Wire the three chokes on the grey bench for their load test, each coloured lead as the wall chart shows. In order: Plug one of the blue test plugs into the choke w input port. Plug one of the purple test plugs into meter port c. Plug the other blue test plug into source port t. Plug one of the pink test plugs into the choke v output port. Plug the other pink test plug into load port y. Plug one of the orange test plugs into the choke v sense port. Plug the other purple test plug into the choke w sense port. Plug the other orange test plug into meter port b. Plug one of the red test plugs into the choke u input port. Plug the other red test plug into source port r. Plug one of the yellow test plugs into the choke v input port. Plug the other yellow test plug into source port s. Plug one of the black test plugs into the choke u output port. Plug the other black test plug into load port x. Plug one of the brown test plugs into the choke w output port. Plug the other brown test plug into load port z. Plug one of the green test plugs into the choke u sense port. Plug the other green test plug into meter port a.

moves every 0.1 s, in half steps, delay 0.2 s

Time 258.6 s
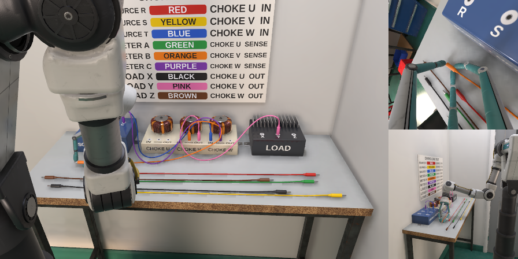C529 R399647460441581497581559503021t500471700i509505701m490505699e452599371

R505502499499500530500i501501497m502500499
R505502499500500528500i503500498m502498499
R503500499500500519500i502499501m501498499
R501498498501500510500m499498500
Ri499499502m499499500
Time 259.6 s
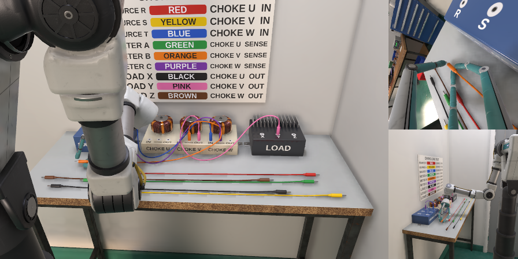C529 R399646460423564497564577503021t500471700i509505699m491505700e454600370

Ri498499500m502499500
Rt500505500i497498500m503498499
Rt500505499i495497499m504497498
Rt500506498i494496498m505496497
Rt500507497m506496497
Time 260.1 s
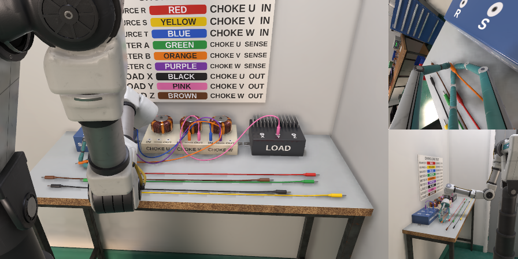C529 R399646460424564497564577503010t500486700i508505700m492505700e454600370

Ri494495497
Rm506496498
hold
hold
R498484499t500501500i496498499m503498499
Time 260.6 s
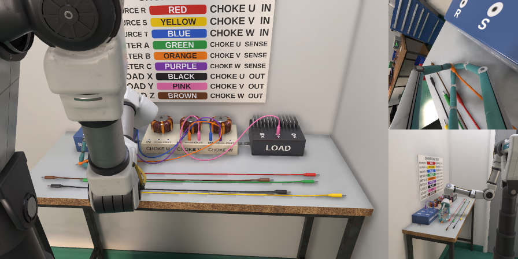C529 R399646460424564497564577503008t500488699i508505700m492505699e454600370

R498468499t500506498i490494496m509495496
R498452503500494496500t500511496i484491493m515491493
R499442506501488491500t500512495i483490492m516491493
R500436516503480483500t500512496
R501436522505474480500e528478575
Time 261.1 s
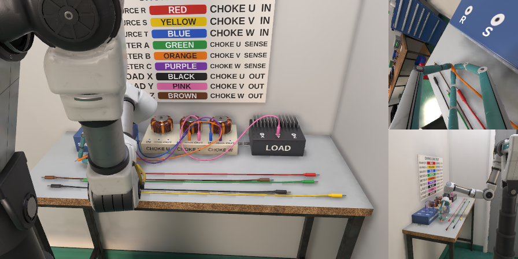C529 R399640461425566495566575505006t500488699i507504700m493504699e454599372

R501436526506468474500i485490493e552470592
R500438528507464472500e568460601
R500440528509464473500e572450606
R500442528511464474500e568440605
R502446532513464475500e561432604
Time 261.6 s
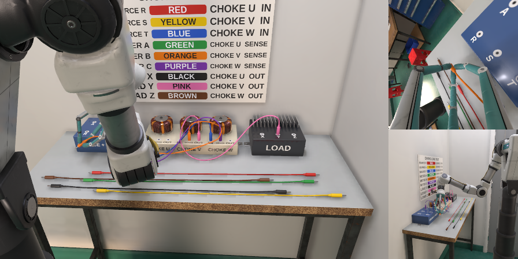C529 R401627466441579483575561525006t500488698i507504699m493505699e464592391

R501450538514464476500e551424602
R504458544516464477500e544418598
R505462547516464477500e535412593
R506464548519464476500e530410586
R506464548521464477500e522410576
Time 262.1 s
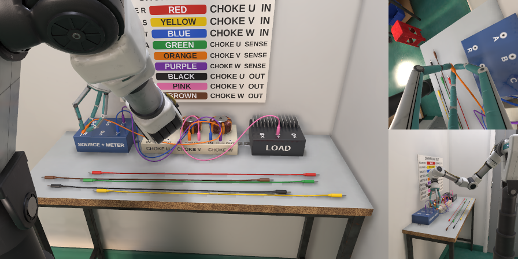C529 R403618474463591479574542552006t500488698i507504699m493505699e475576413

R507464546521464480500e507422562
R507464546523464481500
R506466545524464484500
R504466544524464484500
R506466545525466485500
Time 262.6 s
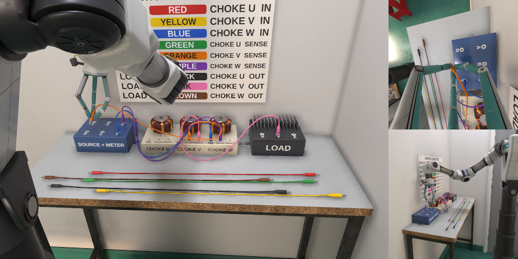C529 R406612485482597485563523574006t500488699i507504699m493505699e477562425

R506466545527466486500m515490493
R507470544529464487500
R508476542529464487500
R506492536528464489500
R506508534528464491500
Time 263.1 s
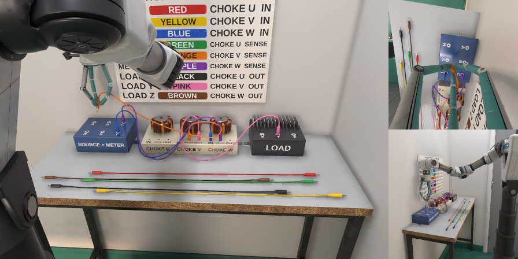C529 R409606496494600502542501591006t500488699i507504699m493504699e475554430

R504528528530464492500
R502542524529466494500
R500550519525470496500
R500552516520476498500
R499550509513484498500
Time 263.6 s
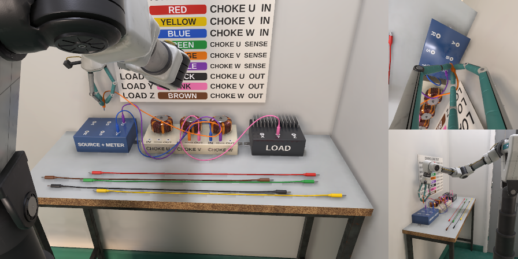C529 R410612506497597524514477596006t500488699i507504699m492504699e480555428

R498542503507492500500
R500526500
hold
R498500499
hold
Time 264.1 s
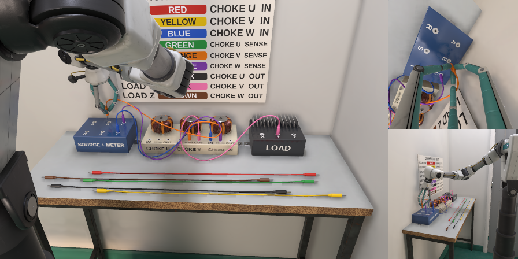C529 R410620507496596529507472596006t500488699i507504699m492504699e481558426

hold
R498498496
hold
R498498496
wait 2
R498504496504500498500t500514495i480488491m519489491
R496510495506500494500t500515495i480488490m520489491
R494516494507502492500i479488490
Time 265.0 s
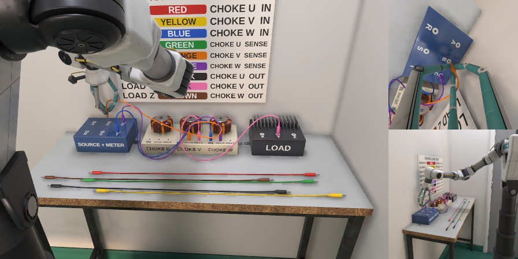C529 R410620507496596529507471596006t500488699i507504699m492504699e481559426

R494516494507502492500
R496514495
R498510499
R502508501
R502506501
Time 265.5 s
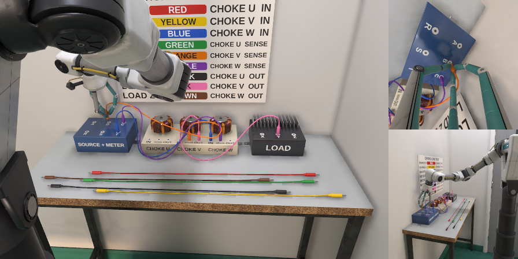C529 R410624507500594533507467594006t500488699i506504699m493504699e480560425

R500508500
R498508499
R498508496
hold
hold
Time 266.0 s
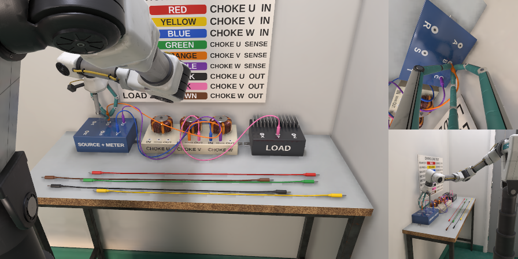C529 R410626508500594533507467594006t500489698i506505699m493505699e480561425

hold
R499508497t500516494i479486489m521487490
R499514497m522487490
R500518496
R499518495
R500520493
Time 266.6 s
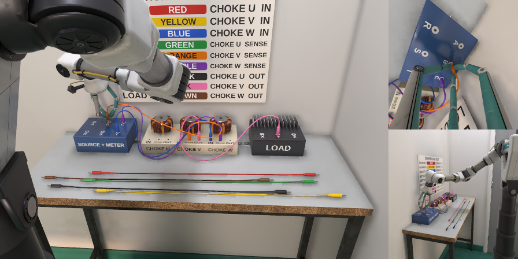C529 R410627508500594533507467594005t500489698i506505699m493505699e480562424

R501524494
R500526496
R501530494
hold
hold
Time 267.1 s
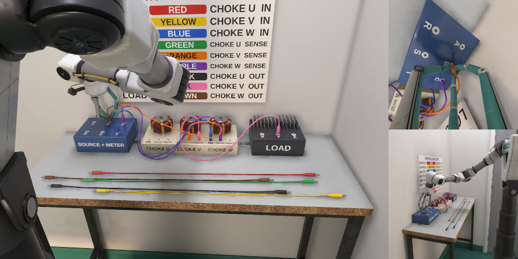C529 R410629507500594534507466594005t500490697i505506699m493506699e479563424

hold
R500514496m521485490
R500506496t500508497i486489493m514489493
R500502496t500498501i500497498m500497498
R501496494t500491502i510502500m491502500
R501480494t500490503i511503501m490503501
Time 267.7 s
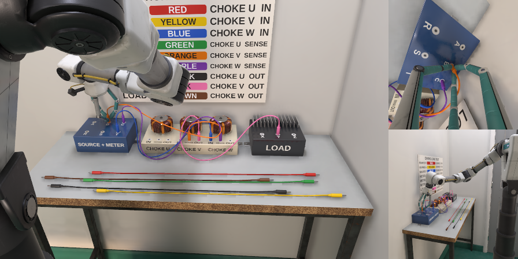C529 R410629507500594534507466594006t500491697i506507699m493507699e479563424

R499460490t500492501i511503501m490503501
R500432481500494500500t500498501i504502501m495502501
R502420469497488501500
R515420455494482499500t500501500i498500500m499502500
R534430446492476498500
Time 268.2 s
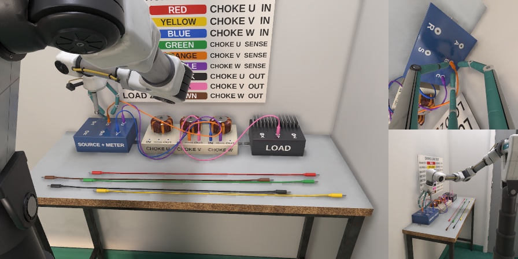C529 R410622505500594533505467594027t500480700i518510700m482509699e481562424

R562452444490472497500m501500500
R589474448490470497500e603476475
R608490455489470498500
R619500457489470498500m501499500
R622504459489470498500
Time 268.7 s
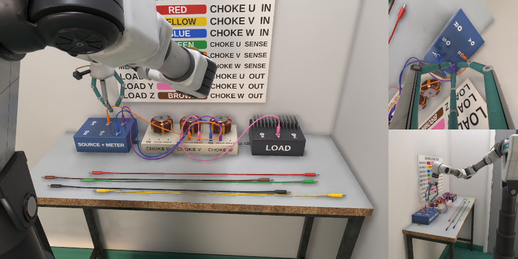C529 R425611493495596527484473595026t500481700i516510700m483510700e501556420

R623506457490470497500
R622504459490470497500
R622504459490468497500
R622504459491468495500
R622504459491470495500
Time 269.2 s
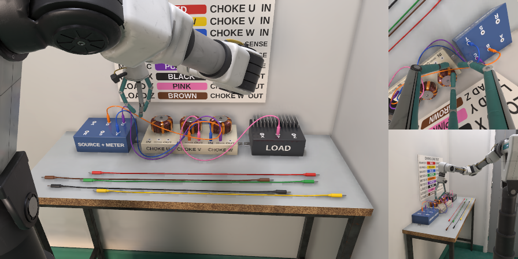C529 R452612484491598518462480590025t500481700i516510700m484509700e524549408

R621504458491470495500
R622504459492470493500
R622504459492470493500
R621504458492470493500e558438441
R622504459492470493500
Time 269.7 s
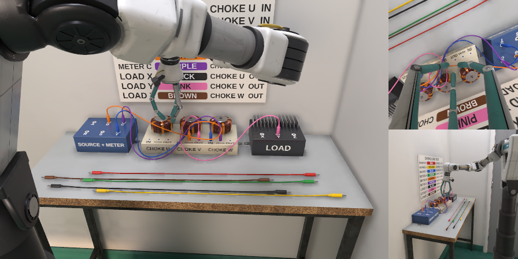C529 R476614476492599511443486581025t500481700i516510700m484509700e538541397

R621504458492468493500
R622506456492468493500
R621504458492470493500
R622504459493470491500
R621504458496470491500
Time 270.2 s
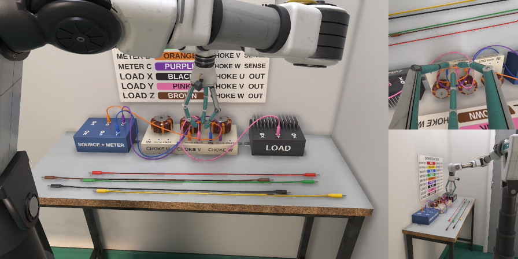C529 R507616465495600504423494564025t500481700i516510700m484509700e551525382

R622504456496470491500
R622504456496470491500
R622504456496470491500
R621506458496470491500
R620508459496470491500
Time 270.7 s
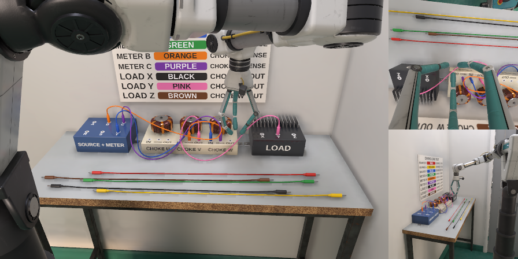C529 R531617457500600500412500547025t500481700i516510700m484509700e555516373

R619514461496470491500
R616526465497468489500
R613538467497468489500
R610548472499470490500
R606552475499472490500
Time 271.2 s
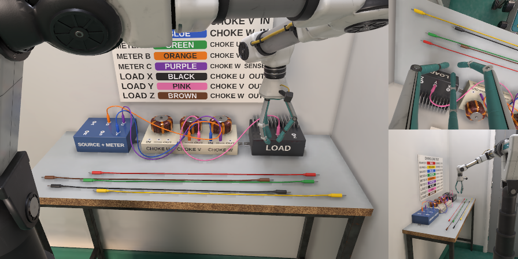C529 R558621448507600498403507525025t500481700i516510700m484509700e558508367

R592550478501474491500
R574540481500478493500
R545524487501486494500
hold
R505500496
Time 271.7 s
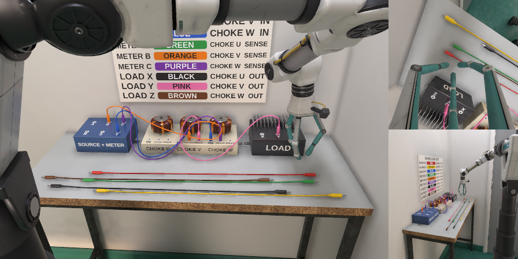C529 R580632444513599499401513505025t500481700i516510700m484509700e558509367

R499496497
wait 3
R497496498
R496496500
hold
hold
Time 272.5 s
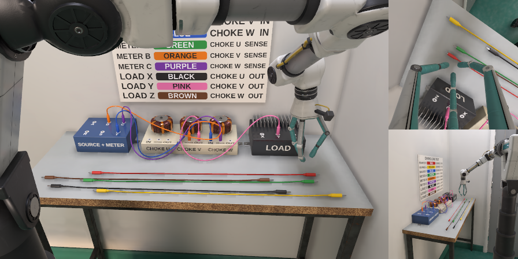C529 R582633444514599500401514504025t500481700i516510700m484509700e558510367

hold
Rt500490500i497498500m503498500
hold
hold
Ri499499500m501500500
hold
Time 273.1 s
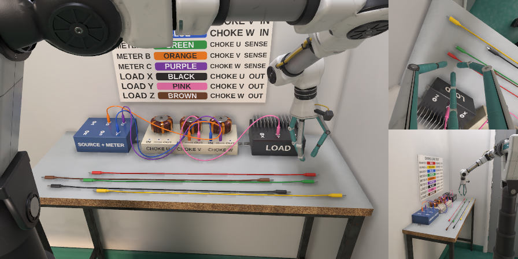C529 R581633444514599500401514504027t500472700i514508700m486508700e557510367

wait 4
R509518489500502504500
R520542482501502510500
R528562477500502512500
R525566478500502512500
R515554483
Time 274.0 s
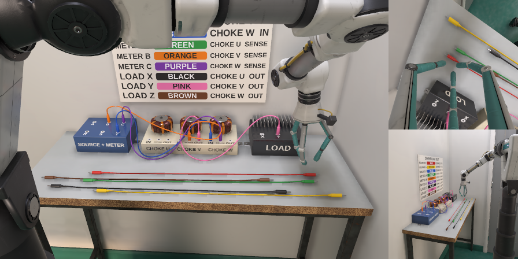C529 R583638442510599500401510505027t500471700i513508699m487508699e557511367

R506538490
R500520496
R498510496
R497504498
hold
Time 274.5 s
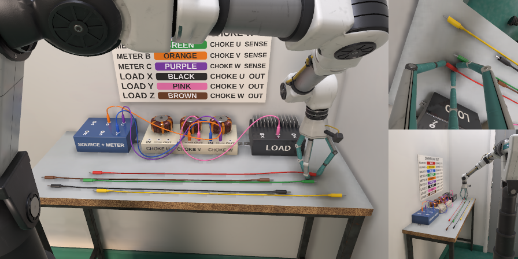C529 R586648440506600499400506505027t500471700i513508699m487508699e556519370

hold
Ri496498500m504498500
hold
R495500497501500503500i497498500m503498500
hold
hold
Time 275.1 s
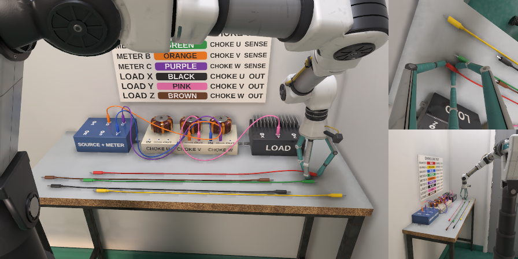C529 R586648440507600499400507505023t500471699i510506700m490506700e556519370

Rt500501500m502499500
hold
Rt500502500m503498499
Rt500503501i498499500m503498499
Rm503498498
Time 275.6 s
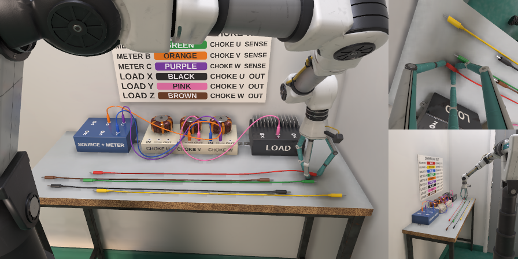C529 R586648440506600500400506506022t500471699i510506700m490506700e556519370

Rt500503500i497499499
Ri496498498
Rt500503498m502499499
R494502499500500500500i496498498
R492500498500500493500
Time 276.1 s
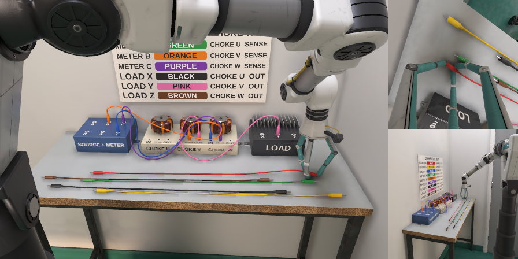C529 R586648440506600500400506506021t500471700i509505699m491505699e556519370

R490498497499500483500
R488498497498500476500
R489496498499500471500t500499501i501501501m500501501
R489496498499500471500t500498502i502501502
R489496498500500469500t500497502m500502502
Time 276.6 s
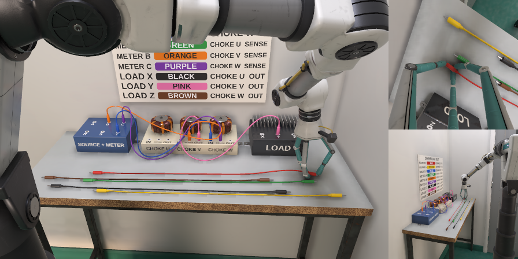C529 R586648440516599498402517505020t500472699i509505699m491505699e556518370

R488498497500500469500t500499501
R488498497500500469500t500501500m501501501
R489500498499500471500t500502499i500501500m501500500
R489500498499500471500i499500499m500499499
R489500498499500471500i497499497m500499497
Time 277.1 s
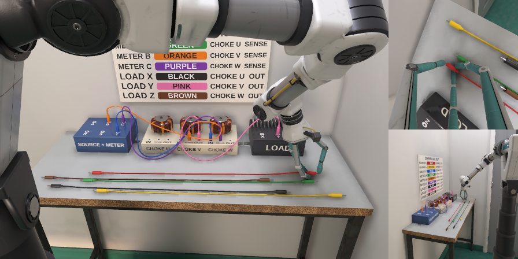C529 R585647440538592498408538505023t500470701i511506701m491506701e556521370

R489500498500500469500i496498497e488534521
R491498499500500469500i497499498m500500499e487534518
R491498499500500469500i499500500m501500501
R491498499500500469500i500501501m502500502
R490500497498500468500i501501503m503500503
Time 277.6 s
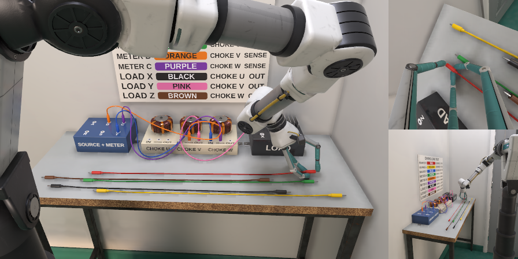C529 R585647440557582497418558505021t500471700i508505698m489505698e554527373

R490500497498500468500i502501503m504500502
R490502497499500471500i501500501m502500500
R494500499499500478500i499499499m500499498
Rm498499497
Rm498500498
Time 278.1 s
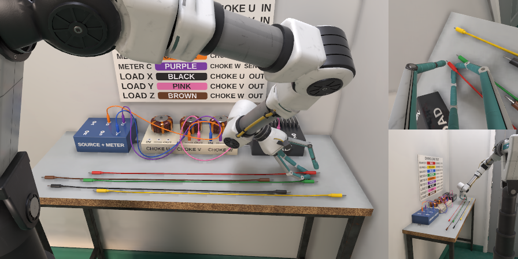C529 R585647440574567495433574504021t500471700i511506701m492506701e550537376

hold
Rt500504499i498499499m502499500
Rt500513500
hold
Rt500510500i497499499m502499500
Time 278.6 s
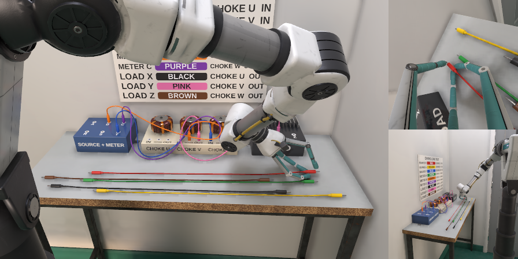C529 R585647440576565495436576503017t500477699i509505700m491505699e549539377

Ri496498500m503499501
Rt500505499i495497499m504499500
Rt500506500i494497499m506498500
Rt500507499i494497498m507498498
Ri494496497m507497497
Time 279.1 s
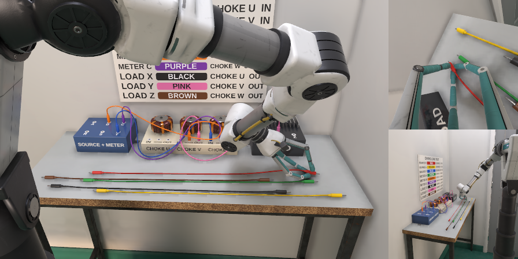C529 R585647440576565495436576503009t500486700i508505700m492505701e549539377

Rt500505498i493495496m506496495
hold
hold
hold
R499478497t500501500i500499500m499500501
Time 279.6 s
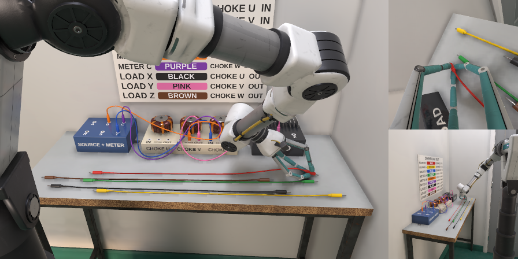C529 R585647440576565495436576503008t500488700i508505699m492505699e549539377

R497460498t500506498i494496498m505497498
R482442503501506505500t500511496i488493495m511493495
R463432508501514510500t500514495i484490493m516490493
R436426518501524517500
R417424523503532523500m515491494
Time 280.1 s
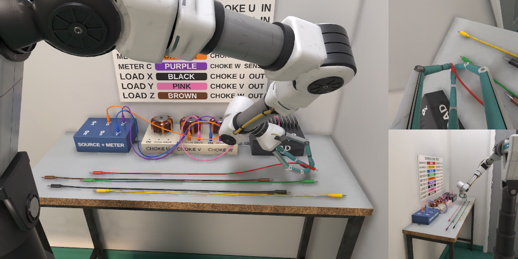C529 R582639441574567493434575506007t500489699i507505699m492505699e551534376

R403424526505536526500
R397426525505538526500
R393436527508538526500
R389448527511538525500
R386460527513538524500
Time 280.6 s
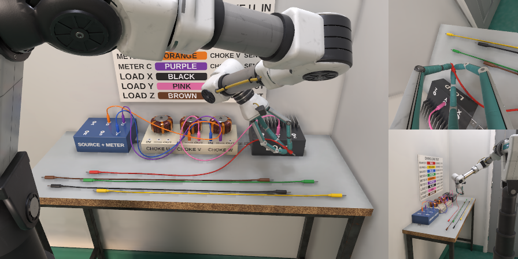C529 R563626445559578481426562525006t500489699i507505699m493505699e550531380

R382470525513538524500
R381476527513538524500
R380480526513538524500
R380480526514538523500e481514528
R381480524517538522500e484510523
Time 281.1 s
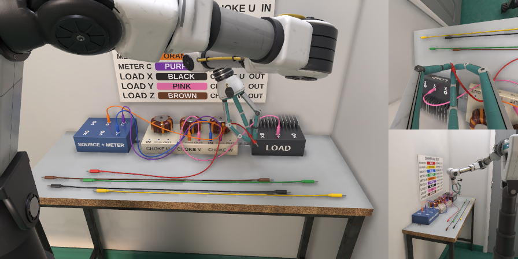C529 R534619452535590475428543554006t500489699i507505699m493505699e546535387

R379480523518538520500
R379480523521536519500
R379482523522536518500t500512496m515492494
R379482523522538518500
R378482521523538516500
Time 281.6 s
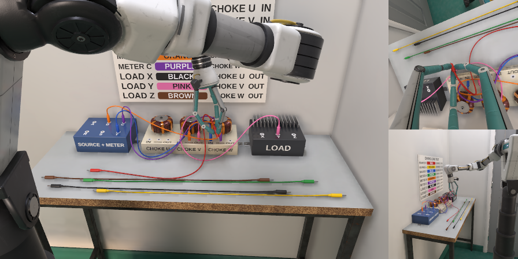C529 R509616458517597481440525576006t500489699i507505699m493505699e543538392

R378482521523538516500
R377482520525536513500
R376482521526538511500
R374482520527538509500
R376484521527538509500
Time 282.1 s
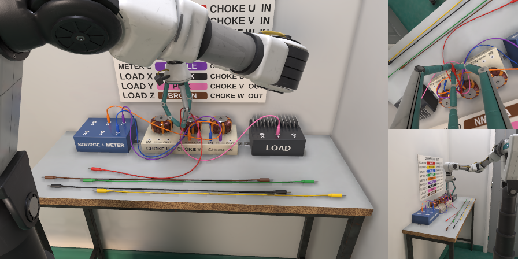C529 R479613465502600498465503594006t500489699i507505699m493505699e536545396

R380490522528536507500
R392502522528536507500e450546521
R419532526527536505500
R453560532527536505500
R480572537522528502500
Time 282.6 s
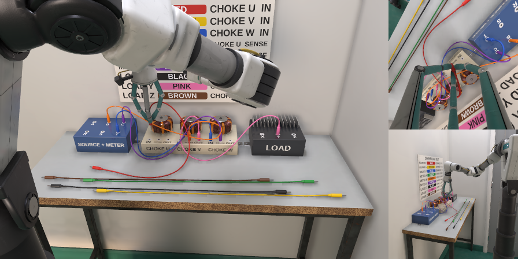C529 R456612471499599516490483598006t500489699i507505699m493505699e527554401

R494562541516520500500
R500544542
R501528538504504500500t500511496i484490493m516492493
R500512523
R499504509
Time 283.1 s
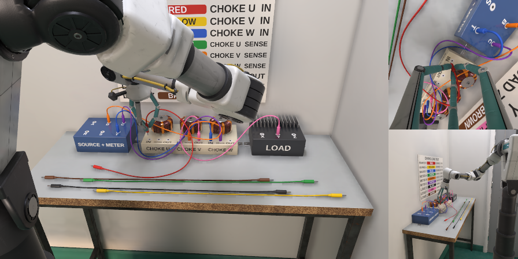C529 R453625481502596528507472596006t500489699i507505699m493505699e520563401

hold
hold
hold
hold
R499496497
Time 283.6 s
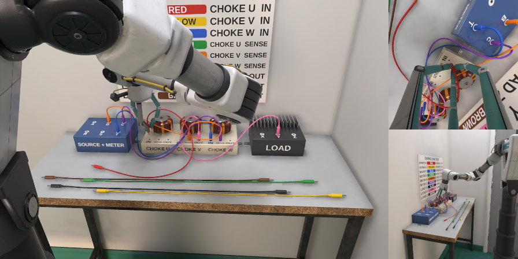C529 R453626484502596529507471595006t500489699i507505699m493505699e519564401

hold
hold
R499504497497500501500t500514495i481488490m520490491
R498510499496500502500t500515495i480487490
R498514499493500503500
R498514499493498503500t500517494m519488491
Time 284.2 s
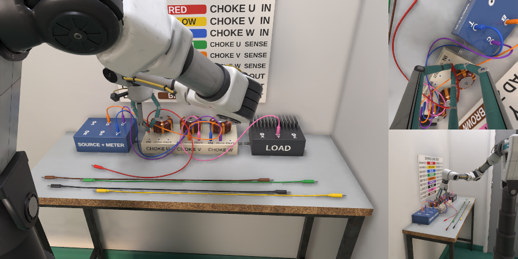C529 R453626483501596529507471596006t500489699i507505699m493505699e519564401

R500512500
R500510500
R500508500
R500506500
R499508497
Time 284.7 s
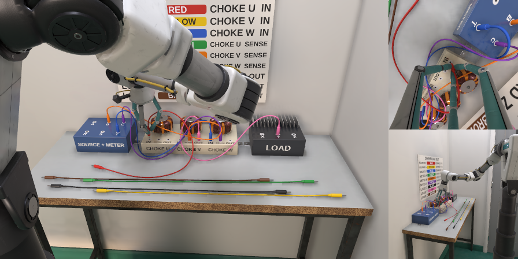C529 R453630484499597525507475597006t500489699i507505699m493505699e518564401

R499508497
R498506496
R499504497
hold
hold
